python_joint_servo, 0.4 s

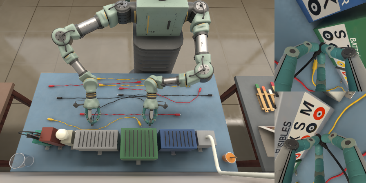R joints 89 65 -123 104 20 -41 -74, 600 -406 62, 80 -1 -60, -60 0 -80, 8, tips 0 -10 145, 13 4 145, -12 4 145. L joints 79 4 -109 94 51 -95 -41, 603 -58 63, 79 -4 -61, 61 6 79, 8, tips 0 10 145, 12 -4 145, -12 -4 145. Torso joints 379. Base. Camera 855 -143 1007, -44 1 -90, 0 100 1
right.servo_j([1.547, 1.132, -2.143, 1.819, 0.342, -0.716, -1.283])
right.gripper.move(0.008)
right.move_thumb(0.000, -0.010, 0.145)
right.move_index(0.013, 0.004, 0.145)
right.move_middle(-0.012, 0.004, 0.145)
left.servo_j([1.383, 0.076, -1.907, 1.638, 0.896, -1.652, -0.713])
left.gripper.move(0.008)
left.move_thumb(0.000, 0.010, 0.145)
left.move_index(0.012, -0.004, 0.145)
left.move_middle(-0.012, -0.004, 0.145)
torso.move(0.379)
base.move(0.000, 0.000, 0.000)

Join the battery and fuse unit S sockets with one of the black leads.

right.servo_j([1.536, 1.115, -2.138, 1.788, 0.335, -0.698, -1.279])
right.gripper.move(0.000)
right.move_thumb(0.000, -0.007, 0.144)
right.move_index(0.002, 0.000, 0.140)
right.move_middle(0.000, 0.002, 0.140)
left.servo_j([1.380, 0.074, -1.911, 1.605, 0.875, -1.608, -0.738])
left.gripper.move(0.000)
left.move_thumb(0.000, 0.009, 0.144)
left.move_index(0.001, -0.002, 0.140)
left.move_middle(0.000, -0.001, 0.139)
